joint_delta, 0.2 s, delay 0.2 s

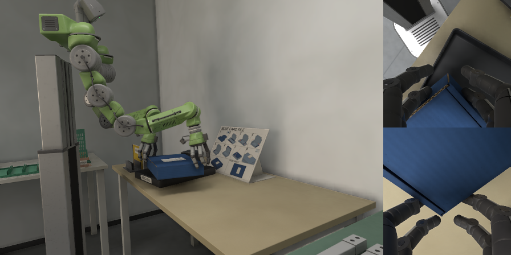R joints 1 18 6 83 133 118 81, 583 -239 130, 18 -12 -98, 55 84 0, 45, tips 17 -35 148, 18 26 147, -18 17 145, -18 -18 145. L joints -35 -26 54 75 117 152 29, 318 29 124, -18 11 -98, 55 84 -1, 39, tips 18 27 147, 18 -27 147, -18 -30 147, -18 30 147. Torso joints 818. Base. Camera 347 -1398 388, 16 98 -7, 99 -16 -4

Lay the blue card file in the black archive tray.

R467449515553423584658485t502514497i500491497m500499500r500501500 L621496552445498422238501t500500500i500500500m500522494r500463485 B500500500
